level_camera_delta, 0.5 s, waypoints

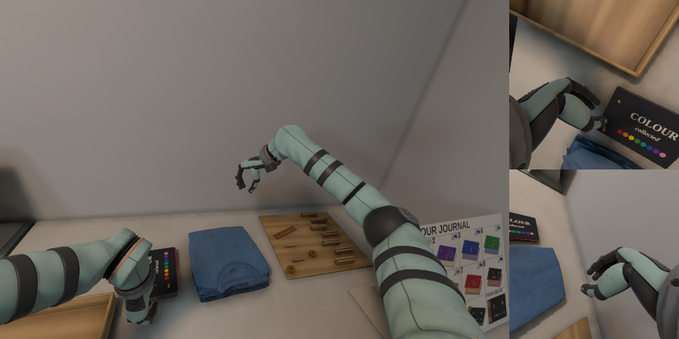R 26 336 578, 0 100 0, -83 0 56, 19, tips 13 24 104, 18 55 106, 3 54 105. L -160 505 331, 6 67 74, -11 -73 67, 23, tips 12 -22 104, 17 -56 105, 2 -58 105. Base. Head -40 15. Camera 547, 6 43 90, 99 -15 0

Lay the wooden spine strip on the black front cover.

R500500500500500500501t501500500i500500500 L504484489500500500499t500500500i500499500m501501501 B500500501 E500500
